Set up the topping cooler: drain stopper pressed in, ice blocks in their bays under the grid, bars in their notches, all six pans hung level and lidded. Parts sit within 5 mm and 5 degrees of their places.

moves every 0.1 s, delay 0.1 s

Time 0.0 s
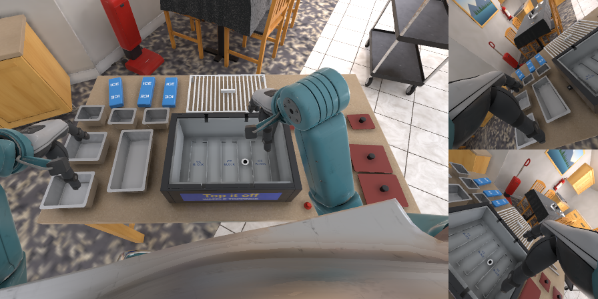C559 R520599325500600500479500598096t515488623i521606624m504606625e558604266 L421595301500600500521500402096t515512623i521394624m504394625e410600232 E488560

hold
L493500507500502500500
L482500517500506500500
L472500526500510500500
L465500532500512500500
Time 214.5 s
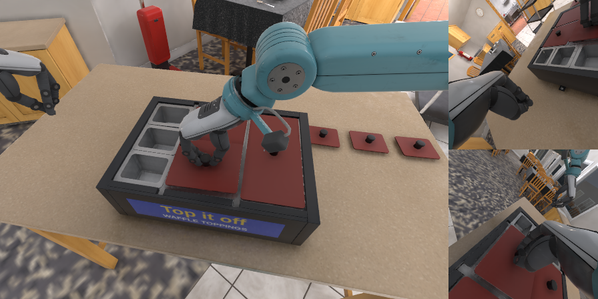C550 R489578309500600500401500516010t515533624i520560625m504558625e584524296 L411564331500600500443500418000t511452619i521458622m503448625e366529249 E500550

R500505500 Lt504482490i501507496m500509495
R500503500 Lt503491495i503501500m498508496
Lt503498499i504497503m501505498
R500501500 Lt502505502i505492504m501502500
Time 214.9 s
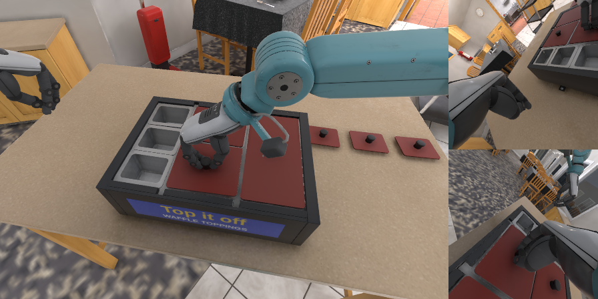C550 R489579309500600500401500516010t515533624i520560625m504558625e584524296 L411564331500600500443500418000t509451619i519459621m502446626e366529249 E500550

Lt500507502i502492504
Lm500501500
hold
Li499500500
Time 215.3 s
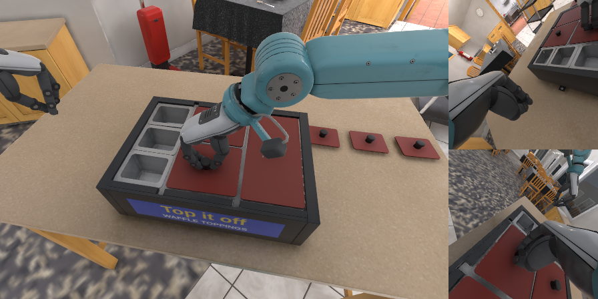C550 R489580309500600500401500516010t515533624i520560625m504558625e584525296 L411564331500600500443500418000t511456620i524451625m503447627e366529249 E500550

Lt501487495i498509496m501506497
Rt500510497i500493498m501497499 Lt504472486i497518490m501511493
Rt500503499i500497499m500499499 Lt506465479i496522486m501514491
R500499500t500499500i500501500m500501500 Lt505475486i499513492m501512493
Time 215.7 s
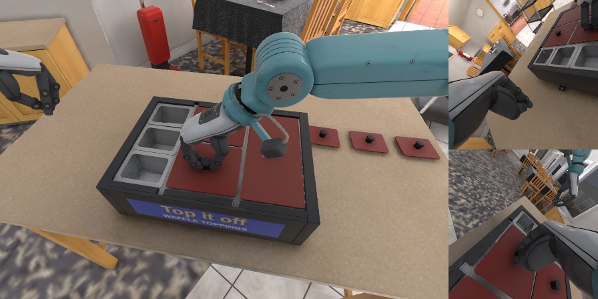C550 R489579309500600500401500516011t515533624i521560625m504558625e584525296 L411564331500600500443500418000t510450619i520462620m504445626e366529249 E500550

Rt500499500i500501500m500501500 Lt504483491i502504498m500511495
R500498500t500499500i500502500m500502500 Lt502491496i503499502m496509497
Rt500498500i500502500m500503500 Lt503498500i504496503m501506498
R500498500t500494500i500506500m500508500 Lt502505502i505493503m501503499
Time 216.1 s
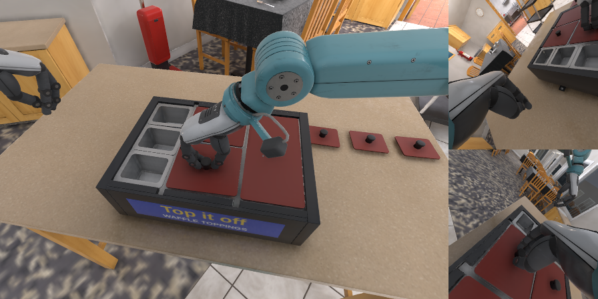C550 R489579309500600500401500516016t515531624i521563625m504561625e584524296 L411564331500600500443500418000t509450619i522459622m503445627e366529249 E500550

R500497500t500490500i500510500m500512500 Lt501507502i502492503m501502499
R500495500t500493500
R500486500t500497500i500504500m500505500 Li501494502
R502476501500501500500m501500500
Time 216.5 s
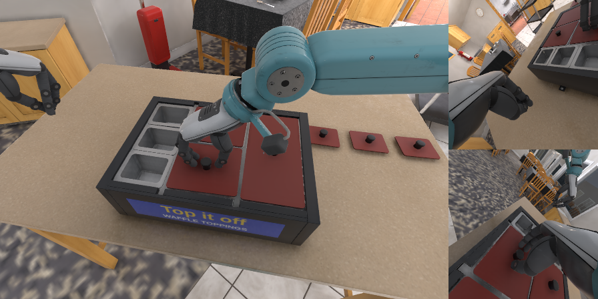C550 R489577309500600500401500516034t515523624i521572625m504572625e584524296 L411564331500600500443500418000t510455620i523454624m503446627e366529249 E500550

R510473506500503500500i500499500m500499500 Li500497501
R520477512500507500500m500499500e517485490 Lt501501501
R531486519500512500500 Lm500502499
R539496523500515500500 Li500498501
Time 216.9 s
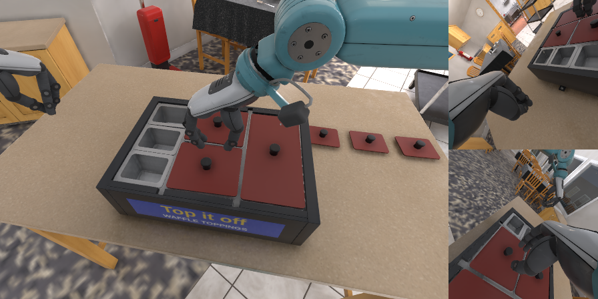C550 R495567313500600500403500523033t515523624i521571625m504571625e588519293 L411564331500600500443500418000t510456621i522454624m503446627e366529249 E500550

R544502525500517500500
R545502526500518500500
R545502527500518500500 Lt501500501
R545502527500517500500e523501482
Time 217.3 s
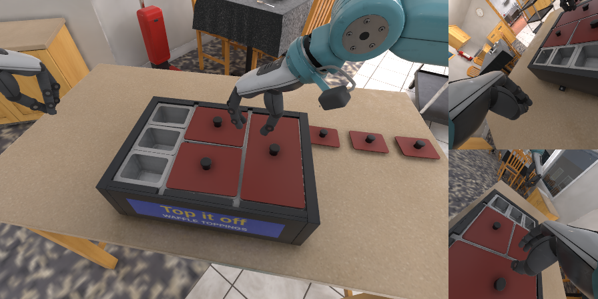C550 R516567325499600500413499550033t515523624i521571625m504571625e604520284 L411564331500600500443500418000t510456621i522452625m503446627e366529249 E500550

R546502527500517499500 Lm501502499
R546501527500517499500
R545502527500518500500 Li500501500
R545502526500518500500
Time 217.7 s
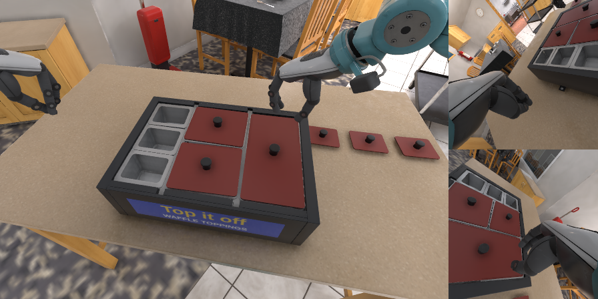C550 R536568337499600500429500571033t515523624i521571625m504571625e612521277 L411564331500600500443500418000t510455621i522452625m504446627e366529249 E500550

R544502526500517499500 Li499501500
R542503525500517499500e508500491
R536506521500518500500e506500493
R530507518501518500500e504500495
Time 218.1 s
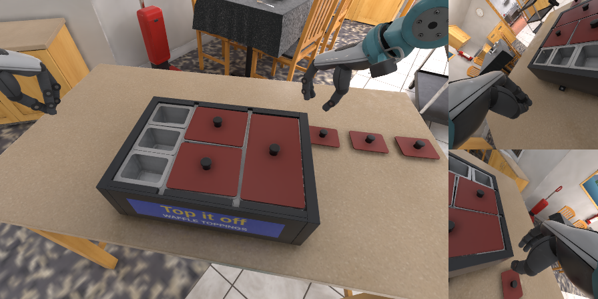C550 R554569347499600499450500587033t515523624i521571625m504571625e616522273 L411564331500600500443500418000t510455622i522452625m504446627e366529249 E500550

R527511516501516500500
R525517515500514500500
R525528515500508499500
R524538515
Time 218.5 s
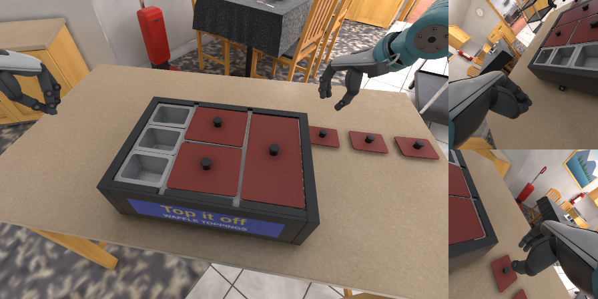C550 R564576353499600500467500594033t515523624i521571625m504571625e617524273 L411564331500600500443500418000t510455622i522452625m504446627e366529249 E500550

R518546511
R511548506 Lm500503499
R504542502e497513505
R501531500
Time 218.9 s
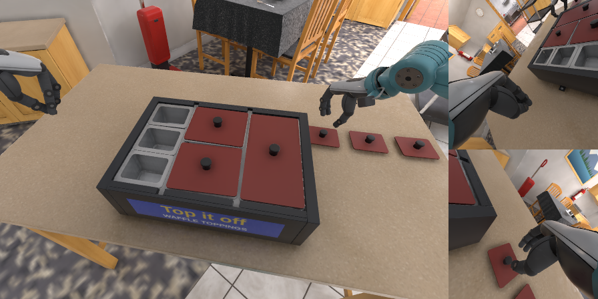C550 R570597357500600500468500595033t515523624i521571625m504571625e616533274 L411564331500600500443500418000t510455622i522452625m504446627e366529249 E500550

R500516500
R501506500
hold
hold
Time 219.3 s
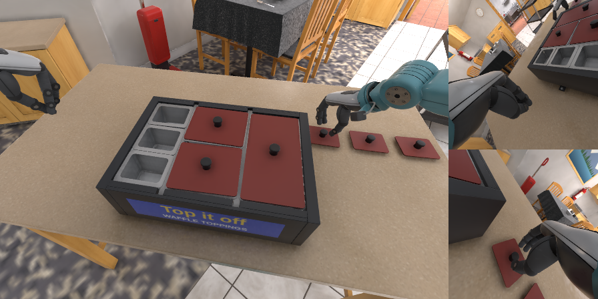C550 R571601357500600500468500595033t515523624i521571625m504571625e616534275 L411564331500600500443500418000t510455622i522452625m504446627e366529249 E500550

hold
R500504500500501500500t500504500i500496500m500495500
R500510500
R500514501i500496500m500495500
R500514500t500503500i500496500m500495500
R500509500t500503500i500496500m500495500
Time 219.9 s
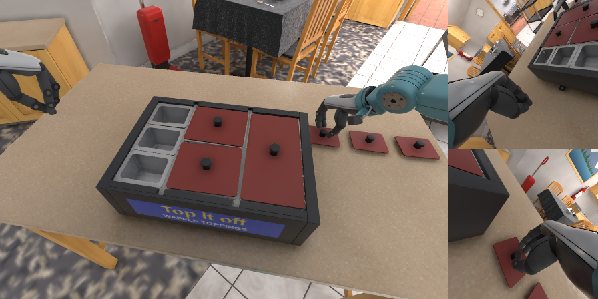C550 R571605357500600500468500595025t515527624i521567625m504566625e615536275 L411564331500600500443500418000t510455622i522452625m504446627e366529249 E500550

Rt500503500i500496500m500495500
R500501500t500503500i500496500m500495500
Rt500504500i500495500m500495500
Rt500499500i500495500m500499500
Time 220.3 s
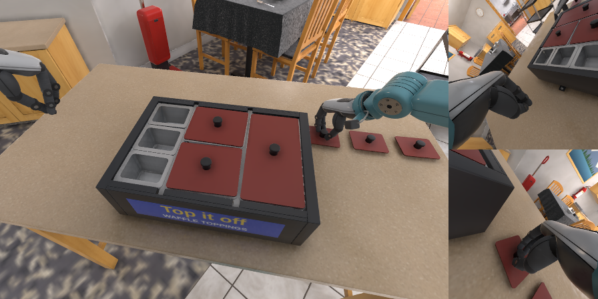C550 R571607357500600500468500595017t515529624i521562625m504560625e615537275 L411564331500600500443500418000t510455622i522452625m504446627e366529249 E500550

Rt500504499i500498499m500499499
Rt501511497i500495498m500498498
Rt501517495i500493497m500496498
R500497500
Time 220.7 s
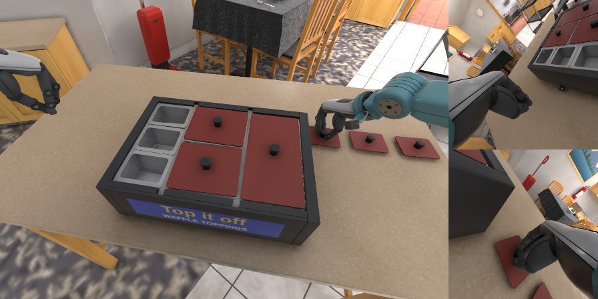C550 R571607357500600500468500595013t516532624i521560625m504559625e615537275 L411564331500600500443500418000t510455622i522452625m504446627e366529249 E500550

R500485500i499491497m501495498
R500470500m501494498
R500460500
R500457500e503482496
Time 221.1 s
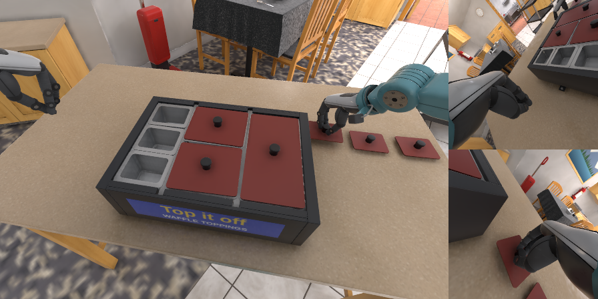C550 R571598357500600500468500595011t516533623i521560625m504558625e616533274 L411564331500600500443500418000t510455622i522452625m504446627e366529249 E500550

R500456500e502481496
R499457500e500483498
R494458500e498484500
R486462499e496485502
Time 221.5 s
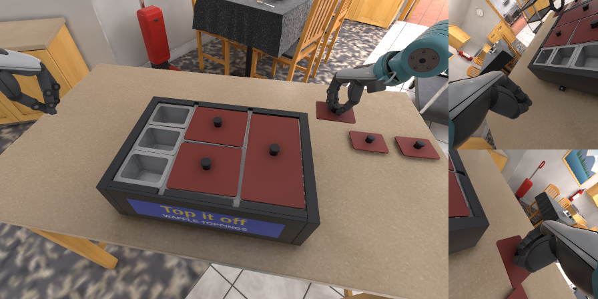C550 R570580357500600500469500595011t516533623i521560625m504558625e617526273 L411564331500600500443500418000t510455622i522452625m504446627e366529249 E500550

R470474498e490487509
R456486497500499500500e484490516
R447494496e479491520
R446496496e476492521
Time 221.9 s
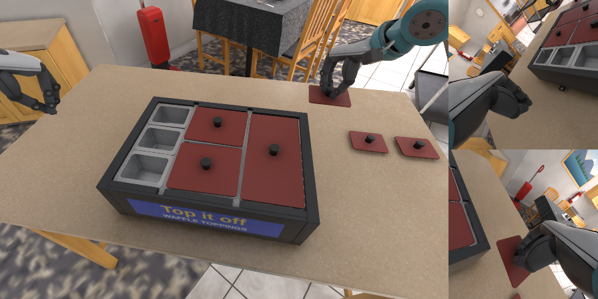C550 R559570356500600500468500595011t516533623i521560625m504558625e613522277 L411564331500600500443500418000t510455622i522452625m504446627e366529249 E500550

R446497496500499501500e474493521
R446498496e471493521
R447498496500499500500e467492521
R446497496500499500500
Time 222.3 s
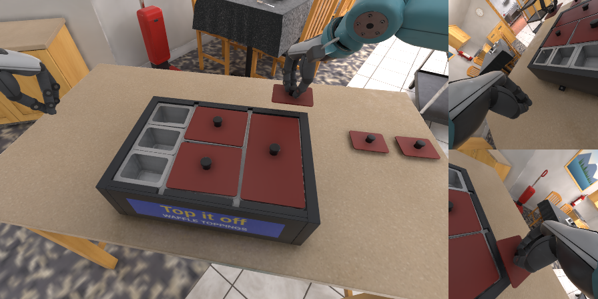C550 R533569354500600500467500594011t516533623i521560625m504558625e598517288 L411564331500600500443500418000t510455622i522452625m504446627e366529249 E500550

R446497496
R446498496500499500500
R447497496e459494514
R447497495e456494512
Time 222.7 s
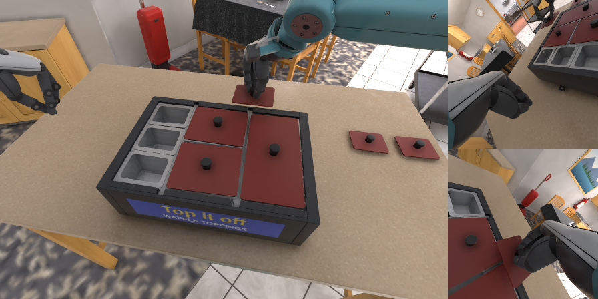C550 R510568352500600500466500594011t516533623i521560625m504558625e580515295 L411564331500600500443500418000t510455622i522452625m504446627e366529249 E500550

R447497496500499501500e455497510
R446497496e454499507
R446497496501499500500e452500504
R447498496501499500500e451501501
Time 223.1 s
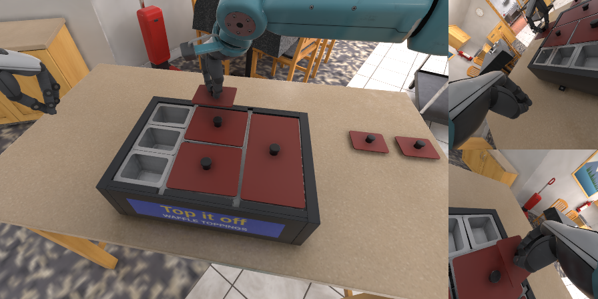C550 R486567351500600499465501594011t516533623i521560625m504558625e560514299 L411564331500600500443500418000t510455622i522452625m504446627e366529249 E500550

R450504496e454511500
R457509497e460522500
R472517498e474527501
R488522499
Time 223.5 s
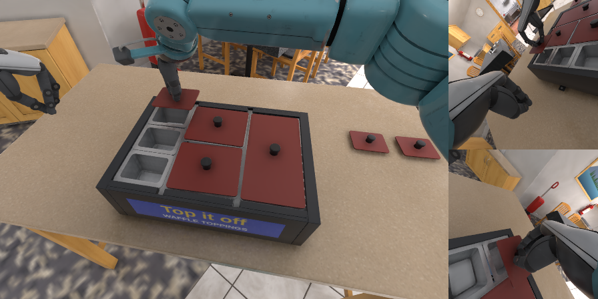C550 R467569349500600499464500593011t516533623i521560625m504558625e543522299 L411564331500600500443500418000t510455622i522452625m504446627e366529249 E500550

R497516500
R500506500
hold
R500500500
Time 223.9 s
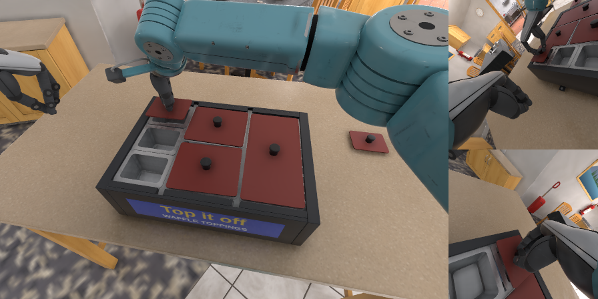C550 R465574349500600500464500593011t516533623i521560625m504558625e542525299 L411564331500600500443500418000t510455622i522452625m504446627e366529249 E500550

hold
hold
R500502499500498500500
R501505499499498501500
R501506500499498501500
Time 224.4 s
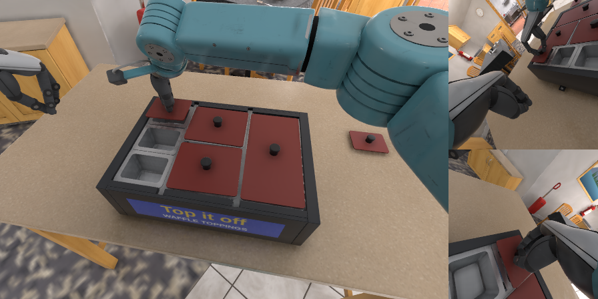C550 R465576349499600500462500593011t516533623i521560625m504558625e543526299 L411564331500600500443500418000t510455622i522452625m504446627e366529249 E500550

R501506500
R500506499500499500500
R500506500500499500500
R500505500
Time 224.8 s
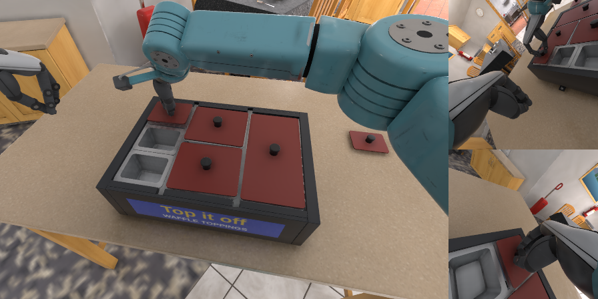C550 R465578349499600499461500592011t516533623i521560625m504558625e544527299 L411564331500600500443500418000t510455622i522452625m504446627e366529249 E500550

R500504500
R500503500e499508501
Re500510501
hold
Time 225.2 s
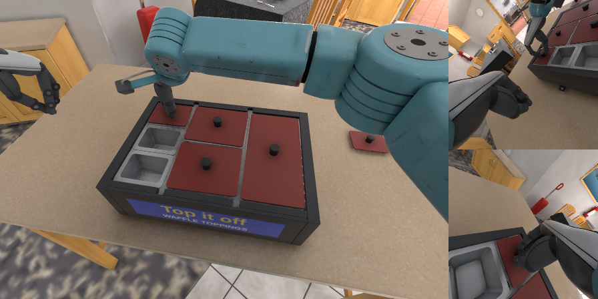C550 R465579349499600499461500592011t516533623i521560625m504558625e544530300 L411564331500600500443500418000t510455622i522452625m504446627e366529249 E500550

hold
hold
Rt500506498i500495498m500498499
R500500500t500499500i500499500m500499500
R500499500i500501500m500501500
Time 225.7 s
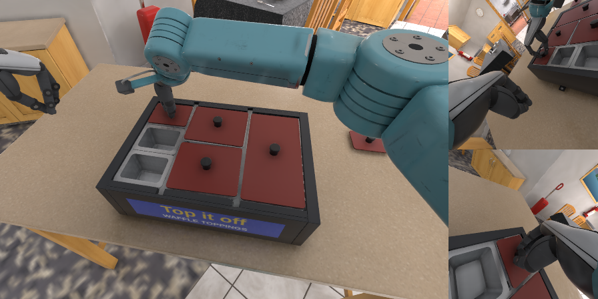C550 R465579349499600499461500592012t516532624i521560625m504558625e544530300 L411564331500600500443500418000t510455622i522452625m504446627e366529249 E500550

R500498500t500499500i500502500m500502500
Rt500499500i500503500m500503500
R500498500t500498500i500503500m500503500
R500497500t500492500i500509500m500512500
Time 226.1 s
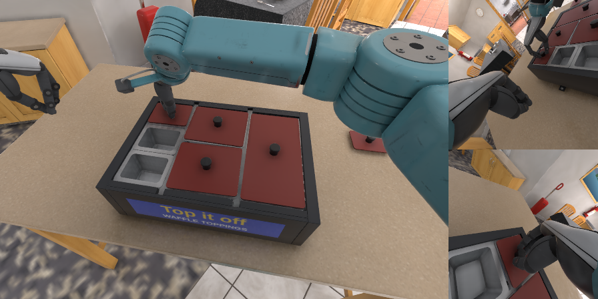C550 R465579349499600499461500592017t516530624i521563625m504561625e544530300 L411564331500600500443500418000t510455622i522452625m504446627e366529249 E500550

R500495500i500507500m500510500
R500485500
R503476500
R518474500500498500500i500501500
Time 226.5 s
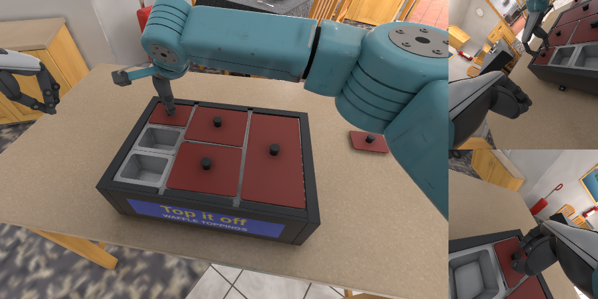C550 R466573349499600499461500592032t515523624i521570625m504571625e544527300 L411564331500600500443500418000t510455622i522452625m504446627e366529249 E500550

R535479500500496500500
R547489501500496500500e549494502
R551500501499495500500e553500499
R553505501499495499500e552504496
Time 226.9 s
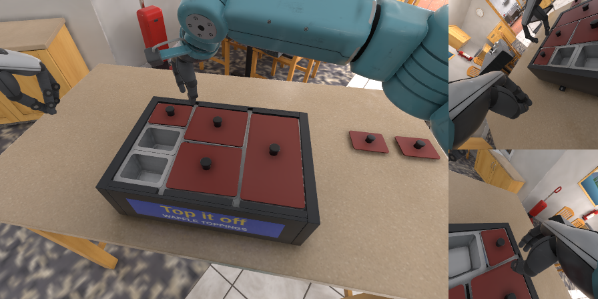C550 R483568349499600500455500589033t515523624i521571625m504571625e564525301 L411564331500600500443500418000t510455622i522452625m504446627e366529249 E500550

R554505501499495500500e551506493
R554504502500495500500e550507489
R553505502500494500500e545507487
R553505501500494499500e544506483
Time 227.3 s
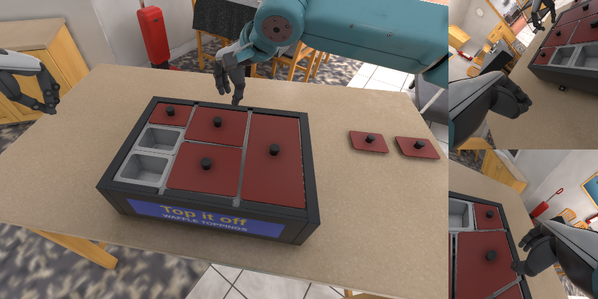C550 R507570350499600500448499585033t515523624i521571625m504571625e585528296 L411564331500600500443500418000t510455622i522452625m504446627e366529249 E500550

R553505501499495499500e541507481
R553505501499495500500e537507480
R553505501500495500500e535506478
R554505501500495499500
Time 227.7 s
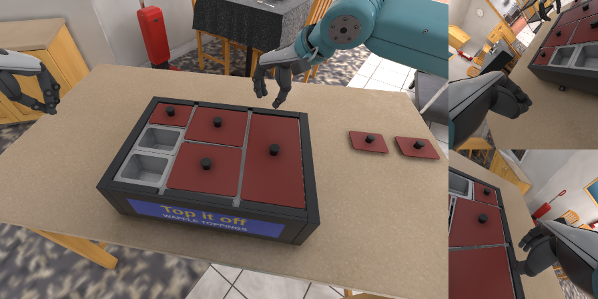C550 R530572350499600500441500581033t515523624i521571625m504571625e602531287 L411564331500600500443500418000t510455622i522452625m504446627e366529249 E500550

R553505501500495499500
R553505502500495500500
R553505502500495500500
R554505501500495500500
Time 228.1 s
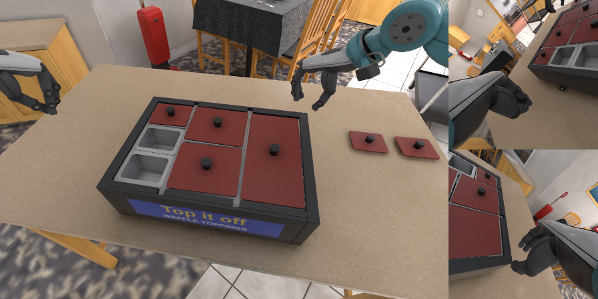C550 R553574351499600500435500576033t515523624i521571625m504571625e614534277 L411564331500600500443500418000t510455622i522452625m504446627e366529249 E500550

R554505501499495500500
R553505501500494499500e513501484
R553505502500494499500e510500487
R553505502500494499500e507502490
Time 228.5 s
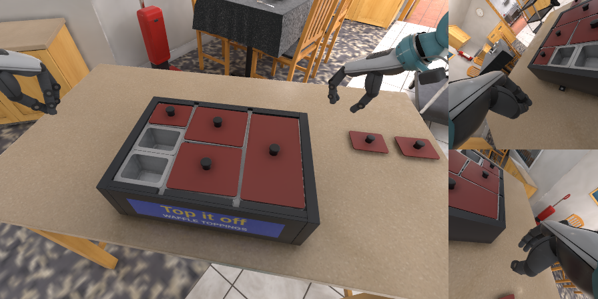C550 R573576351499600500430500571033t515523624i521571625m504571625e619535271 L411564331500600500443500418000t510455622i522452625m504446627e366529249 E500550

R552508501500494500500e505504493
R549516501500495499500
R544525501500495499500
R533537501
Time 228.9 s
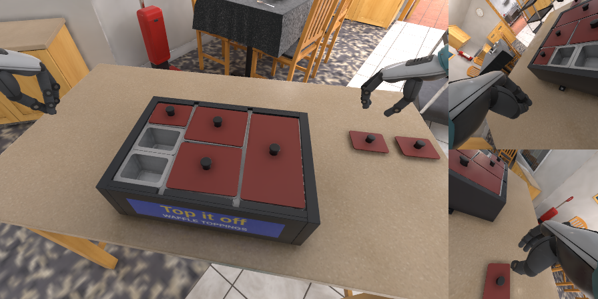C550 R597582352500600500424500565033t515523624i521571625m504571625e621538268 L411564331500600500443500418000t510455622i522452625m504446627e366529249 E500550

R521545501
R511541500
R504531500
R500517500
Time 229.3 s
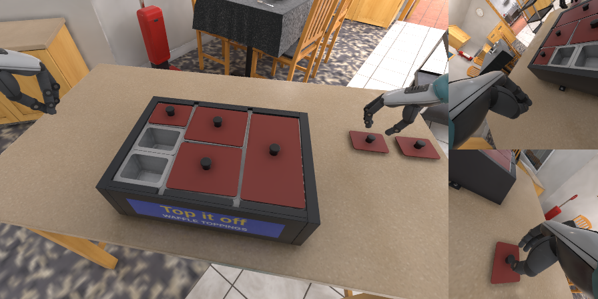C550 R603598352500600500423500564033t515523624i521571625m504571625e620543268 L411564331500600500443500418000t510455622i522452625m504446627e366529249 E500550

hold
hold
R500500500
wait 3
R500505500t500504500i500496500m500496500
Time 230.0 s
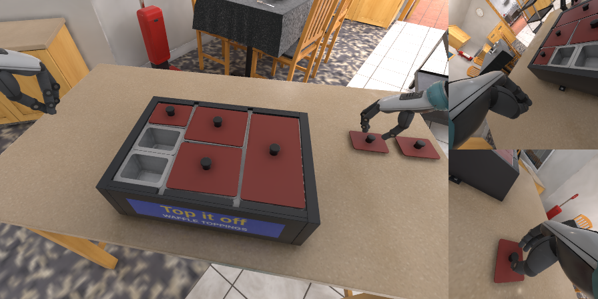C550 R603601352500600500423500564033t515523624i521571625m504571625e620545268 L411564331500600500443500418000t510455622i522452625m504446627e366529249 E500550

R501510500
R501514500m500496500
R500515500t500503500i500496500m500496500
R500510500i500496500m500496500
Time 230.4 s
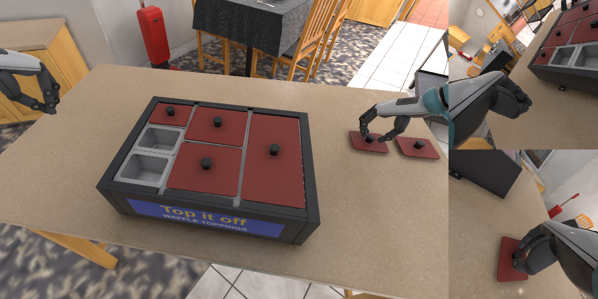C550 R603606352500600500423500564025t516527624i521566625m504566625e619548269 L411564331500600500443500418000t510455622i522452625m504446627e366529249 E500550

Rm500496500
Rt499502500i500496500m500495500
Rt499503500i500496500m500496500
Ri500496500m500495500
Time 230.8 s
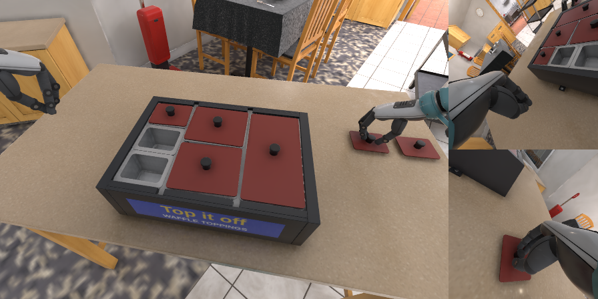C550 R603607352500600500423500564018t515529624i521562625m504561625e619548269 L411564331500600500443500418000t510455622i522452625m504446627e366529249 E500550

Rt500500501i500500501m500495500
Rt500498500i500501500m500495500
Rt501504499i500497499m500500499
Rt501510498i500494498m500500499
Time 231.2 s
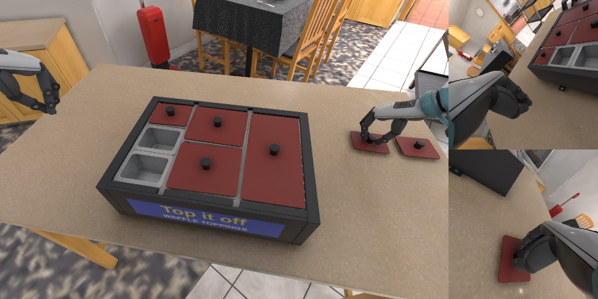C550 R603607352500600500423500564017t515527624i521562626m504557626e619548269 L411564331500600500443500418000t510455622i522452625m504446627e366529249 E500550

Rt501509498m500501499
Rm500499500
Rt500507498i499494498m500498499
Rt500508498i499493498m500497499
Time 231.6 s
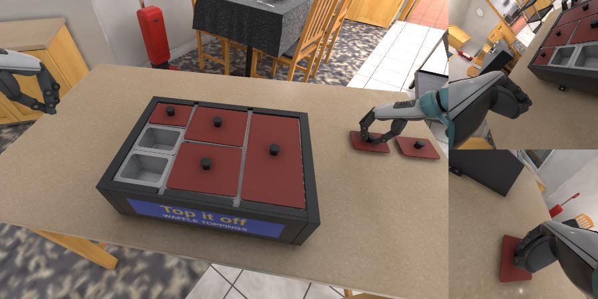C550 R603607352500600500423500564013t515532624i521560625m504558625e619548269 L411564331500600500443500418000t510455622i522452625m504446627e366529249 E500550

hold
Rt501509498i500492498m500497499
R500498500e500495501
R500485500
